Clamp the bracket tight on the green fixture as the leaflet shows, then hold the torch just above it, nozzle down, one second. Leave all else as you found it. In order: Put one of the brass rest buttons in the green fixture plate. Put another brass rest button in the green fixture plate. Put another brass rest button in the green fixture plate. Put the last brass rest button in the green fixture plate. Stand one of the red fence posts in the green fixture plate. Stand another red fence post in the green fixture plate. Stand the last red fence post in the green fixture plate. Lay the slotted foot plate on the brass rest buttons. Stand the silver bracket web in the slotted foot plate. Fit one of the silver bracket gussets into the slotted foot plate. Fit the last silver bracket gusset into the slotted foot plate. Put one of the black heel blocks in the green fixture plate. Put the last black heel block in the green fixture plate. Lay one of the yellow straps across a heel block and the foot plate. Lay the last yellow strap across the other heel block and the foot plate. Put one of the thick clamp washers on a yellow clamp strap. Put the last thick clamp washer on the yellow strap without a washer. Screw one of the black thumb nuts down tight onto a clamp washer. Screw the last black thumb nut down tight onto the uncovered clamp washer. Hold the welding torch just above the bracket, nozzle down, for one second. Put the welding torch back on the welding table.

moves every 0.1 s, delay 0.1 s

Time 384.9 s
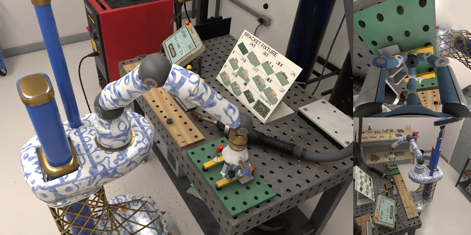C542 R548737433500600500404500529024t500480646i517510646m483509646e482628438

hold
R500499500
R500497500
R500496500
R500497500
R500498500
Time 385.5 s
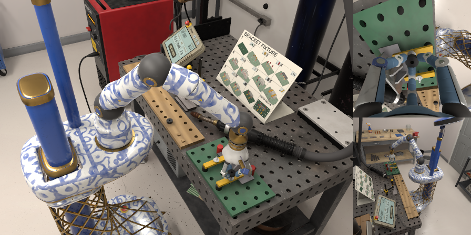C542 R548736433500600500404500529024t500480646i517510646m483509646e481628438

hold
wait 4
R500500501
R500501501
R500502501
R499502501
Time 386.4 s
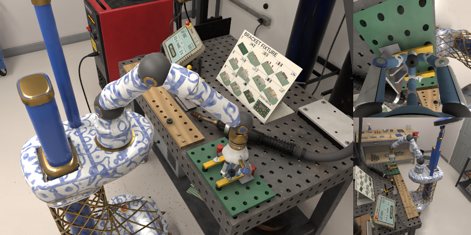C542 R548736434500600500404500529024t500480646i517510646m483509646e481628438

R499503501
R500504500
R500505500
R500505500
R500505500
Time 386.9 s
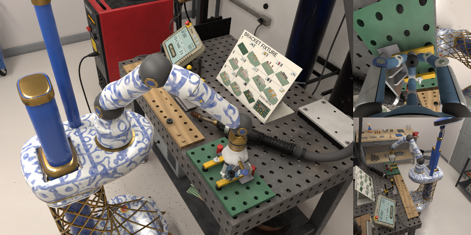C542 R548738434500600500404500529024t500480646i517510646m483509646e482629438

R500505500
R500504500
R500503500
Rt500512495i487491493m514491493
R500500500t500513494i485490492m515491492
hold
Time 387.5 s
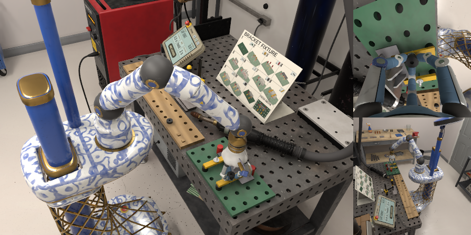C542 R548740434500600500404500529023t500480646i517510646m483509646e483629437

Ri485491492
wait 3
R500500500500508500500t500516492i482489490m519489489
R500500500500518500500t500524487i472483481m528483480
R499500500500535501500t500526485i469482478m531481477
R499500499500550501500i469482477
R499500499500558501500t500526484m531482477
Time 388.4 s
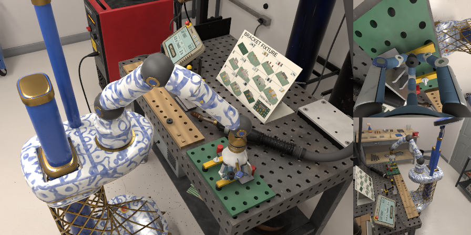C542 R548740434500600500421500561022t500481646i516509646m483509646e484628441

R499500499499560501500
R499500499499560501500
R499500500500560501500
R499500500500560501500
R499500500500561501500
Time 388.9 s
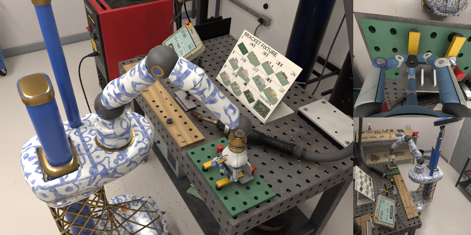C542 R548740434500600500505500600022t500481645i516510646m483508646e486627448

R499500500499560501500
R499500500499559501500t500525486i470480477m532484477
R499500500500559501500
R499500500500560501500
R499500500499561501500
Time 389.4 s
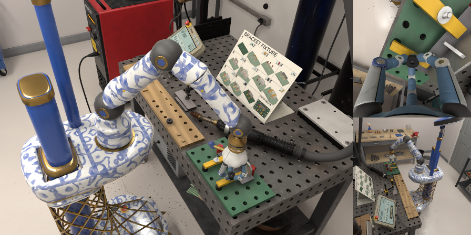C542 R548740434500600500591500542022t500482645i517510646m483509646e489627456

R499500500499560501500
R499500500500560500500
R499500500500560500500
R500500500499561501500i467483477
R500500500499560501500
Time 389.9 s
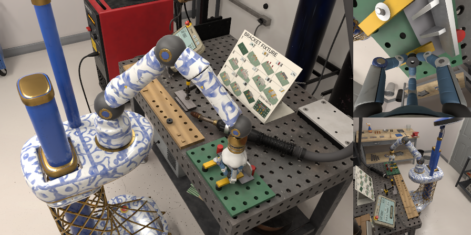C542 R548740434501600500579500439022t500482645i519508646m486510646e492628465

R501500500499560500500m528482478
R501500499500560500500
R501500499500560500500
R501500499499560501500
R501500498499561501500
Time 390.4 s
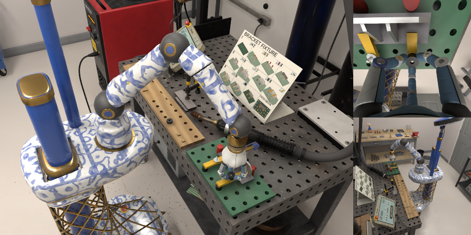C542 R548740434500600501485501401022t500481645i518508646m485509646e495630474

R501500498499559500500
R500500497499559500500
R500500497499560500500
R500500497500561500500
R500500497500557500500
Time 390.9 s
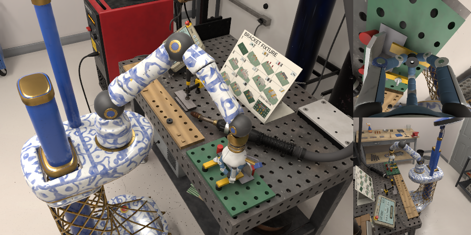C542 R548740435500600500406500467022t500481645i517509646m484508646e499635483

R500500497500536500500
R499500497499515501500
R499500497
hold
R500500500500500500500m532484477
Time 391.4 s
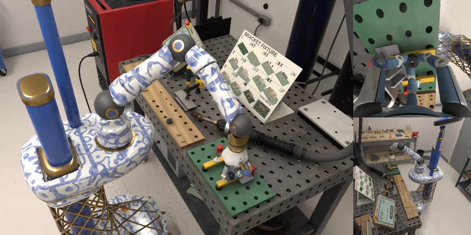C542 R548740435500600500402500521022t500482645i517510646m483508646e501638487

hold
hold
hold
R499500497500497500500t500521488i472484481m527486482
R499500496500495500500t500509496i487493494m512494494
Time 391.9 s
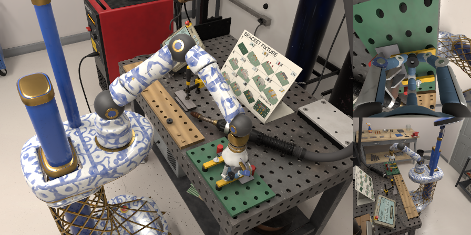C542 R548740435500600500402500521022t500482645i517510646m484509646e501638487

R499500496500493500500t500499500i501500500m501500500
R499500497500490500500t500499500m500501500
R499500498500484500500t500499500i503500500m500500499
R499501499500476500500t500499500i503500500m501501499
R499501499500462500500t500496500i505502500m499502499
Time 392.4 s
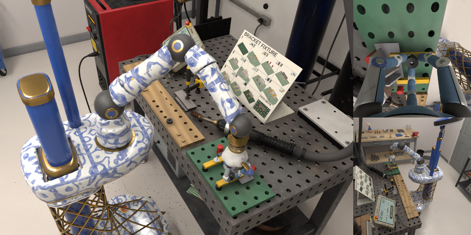C542 R548740434500600500400500496028t500479646i519511646m479510646e500637485

R500500500500449500500t500491500i506504500m495505499
R500499500501443500500t500490500i505504500m494505500
R500499500501441500500t500495500
R500500500501441500500m498501501
R500500501500441500500t500502500i501500500
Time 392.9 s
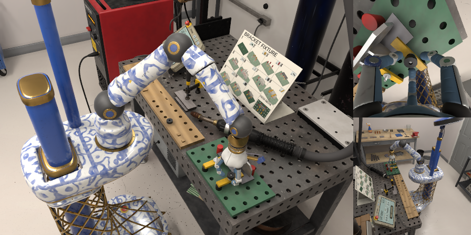C542 R548740434500600500439500420044t500469646i525515646m474515646e498633478

R500500501500442500500
R500499500501442499500t500501501
R500499500501442500500
R500500500501442500500
R500500501501441500500
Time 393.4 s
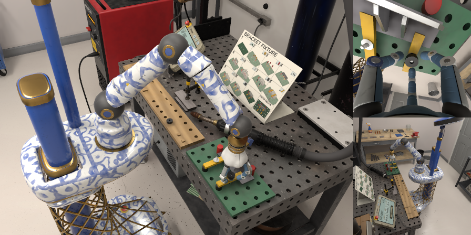C542 R548740434500600500539500408043t500471647i525514646m474515647e494629470

R500500500501442500500
R500499500501442499500
R500500500500441499500
R499500500500442500500
R500500501500442500500
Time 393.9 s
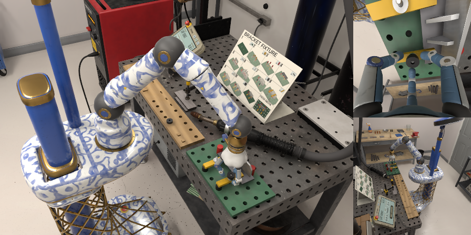C542 R548740434500600500599500489043t500471647i525514646m474515647e491627461

R500499500501442500500
R500499500501441500500
R500500500501442500500
R500500501500442499500
R500500501500441499500
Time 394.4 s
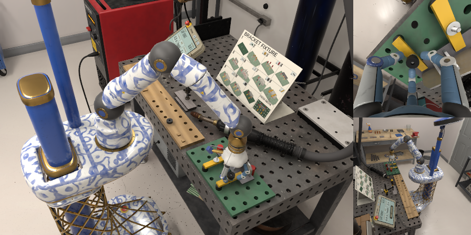C542 R548740434500600500559500581043t500471647i525514646m474515647e488627453

R500499500501442499500
R500500500501442500500
R500500500500442500500
R500500500500441499500
R500500500501446499500
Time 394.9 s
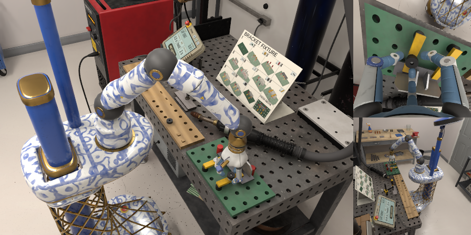C542 R548740434500600500459500591043t500471647i525514646m474515647e485628445

R500500500501465499500
hold
R499500501500498500500
hold
hold
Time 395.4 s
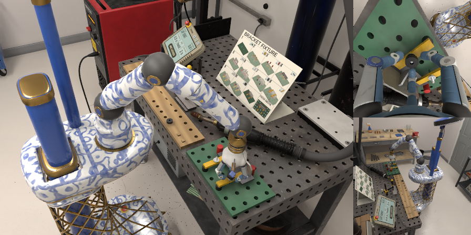C542 R548740434500600500425500567043t500471647i525514646m474515647e484629440

hold
R500500500500501500500t500506500i496498500m505497500
R500500500500502500500
R500499500500504500500t500506500
R500499500500505500500t500506500i496498500m505497500
R500500500500507500500t500506500i496498500m505497500
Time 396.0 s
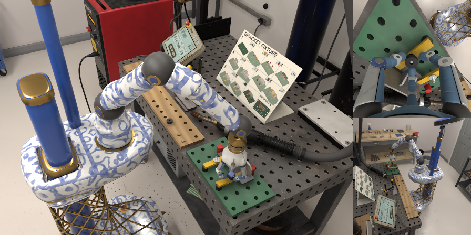C542 R548740434500600500428500570032t500477647i522513646m479512647e484629440

R500500500500509500500t500501500m505497500
R500500500500515500500t500500499i496498500m505497500
R499500500500523501500i496498500m500500499
R500500499500539501500i496498500
R500500499499552501500t500502499i499500500m503498499
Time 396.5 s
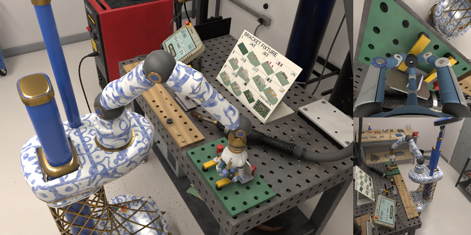C542 R548740434500600501460499592026t500478647i517510647m482512647e485628443

R500500500499559501500t500512495i488493493m516489492
R500500500499559501500t500522490i476486484m529481482
R500500499500560501500t500527484i467483475m534478473
R500500499500560500500t500526485
R500500499499561500500i467486476m532476474
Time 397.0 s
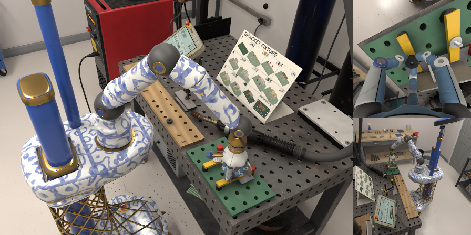C542 R548740434500600501552500585022t500482646i517507646m486513646e487627450

R500499499499560501500t500524486i466487476m531475474
R500499499500559501500m530474474
R500499499500560501500
R499499499499560501500i465488475
R499499499499560501500
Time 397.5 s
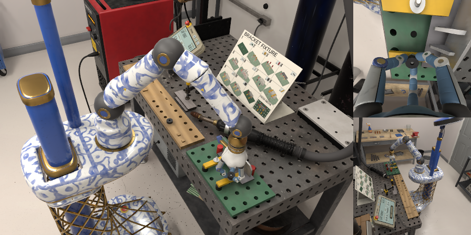C542 R548740434500600500600500494021t500482645i517506646m486513646e490627459

R499499499499559500500i464489475m530474474
R499499498500560500500
R499499498500561501500i464490475m529474475
R499499498500560501500
R498499498499561501500
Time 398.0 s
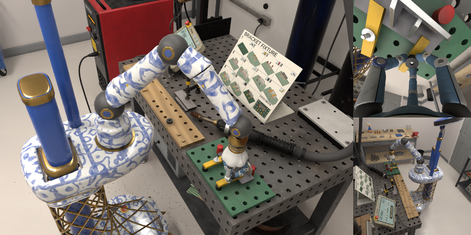C542 R549740434500600500532500405021t500481646i516507645m484511646e494629469

R498499498499561500500
R498499498499561500500
R498499499500559500500i466490476
R498499499500559501500
R498499499500561501500
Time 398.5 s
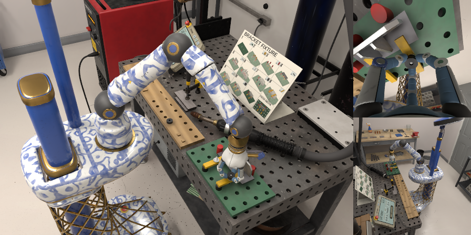C542 R549741434500600500439500421021t500480646i514508645m483510647e497632476

R498499499499561500500i467490477m533478474
R498499500499561500500
R499499500499560500500i469489478m535479473
R499499500500556500500
R500499500500536500500
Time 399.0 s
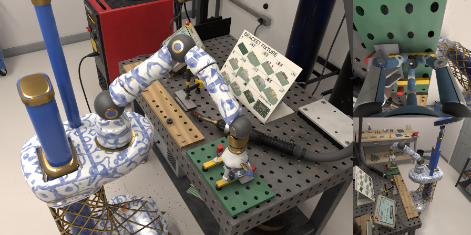C542 R548741434500600500401500516022t500481645i513510645m481509647e501637485

hold
Rt500522488i472489481m533480476
Rt500523488i471488480m535480475
Rt500518491i477489485m529483482
R500499500499498500500t500506498i491496496m511494496
R500499500499496500500t500499500i500500499m500499500
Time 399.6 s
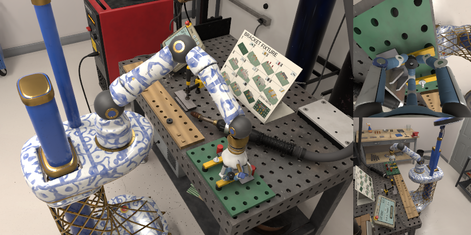C542 R548741434500600501407500537022t500481646i513510645m481510647e502639487

R500499500499493500500t500499500i501501500m499500500
R500500500500490500500t500499499i501501499m499500499
R500500500500485500500t500498499i501501499m499501499
R500500500500477500500t500495500i506503500m496503499
R500500500500462500500t500490500i509503501m494505499
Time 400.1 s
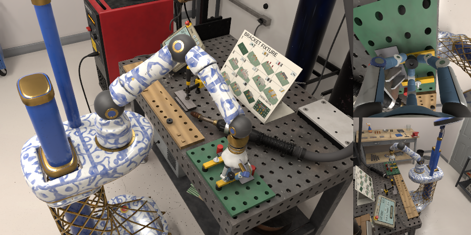C542 R548741434500600500402500519029t500478646i515512645m477511647e501638486

R499500500500448500500t500493501i509503501m496504499
R500500500500441500500t500497501i506501501m499502500
R500499501500440500500
R500499501501439500500
R499500500501440500500
